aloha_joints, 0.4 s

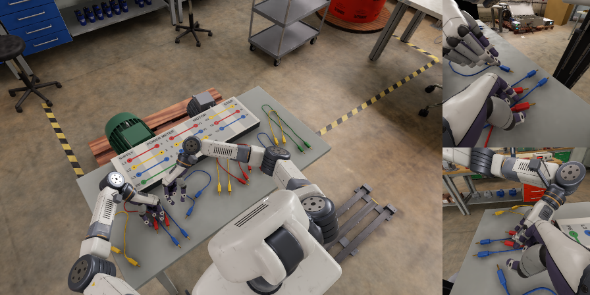R joints 55 27 -61 84 106 -75 -14, 463 2 78, -61 20 -76, 32 95 0, 12, tips 15 27 125, 15 66 125, 6 44 75, -10 41 66, -22 39 60. L joints 59 22 -66 60 109 -104 -54, 463 108 17, -62 18 -77, 28 96 0, 13, tips 15 -27 125, 15 -66 125, 6 -44 74, -10 -40 66, -21 -39 60. Torso joints 707. Base. Camera 15 151 1043, 46 -37 -81, -60 -80 2
[1.026, 0.380, -1.158, 1.054, 1.898, -1.817, -0.948, 0.13, 0.015, -0.027, 0.125, 0.015, -0.066, 0.125, 0.006, -0.044, 0.074, -0.010, -0.040, 0.066, -0.021, -0.039, 0.060, 0.964, 0.470, -1.060, 1.471, 1.850, -1.309, -0.241, 0.13, 0.015, 0.027, 0.125, 0.015, 0.066, 0.125, 0.006, 0.044, 0.075, -0.010, 0.041, 0.066, -0.022, 0.039, 0.060, 0.707, 0.000, 0.000, 0.000]

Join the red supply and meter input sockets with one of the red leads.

[1.024, 0.374, -1.158, 1.042, 1.892, -1.818, -0.957, 0.13, 0.015, -0.027, 0.124, 0.014, -0.066, 0.125, 0.006, -0.044, 0.074, -0.010, -0.040, 0.066, -0.021, -0.039, 0.059, 0.965, 0.468, -1.060, 1.467, 1.851, -1.310, -0.242, 0.13, 0.015, 0.027, 0.124, 0.014, 0.066, 0.125, 0.006, 0.044, 0.074, -0.010, 0.041, 0.066, -0.021, 0.039, 0.060, 0.706, 0.000, 0.000, 0.000]
